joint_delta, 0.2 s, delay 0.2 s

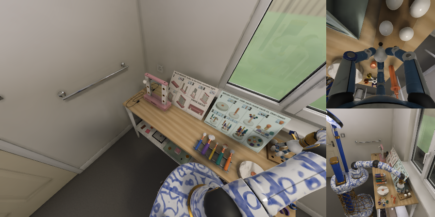R joints 49 64 9 54 -8 62 71, 507 -436 93, 2 1 -100, -37 -93 -2, 28, tips 0 -21 146, 18 11 146, -20 12 146. Torso joints 569. Base. Head 22 50. Camera 12 180 809, 60 24 -77, 38 -93 0

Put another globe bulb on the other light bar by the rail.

R500486500497503518499485t500510496i487493493m512493494 B500500500
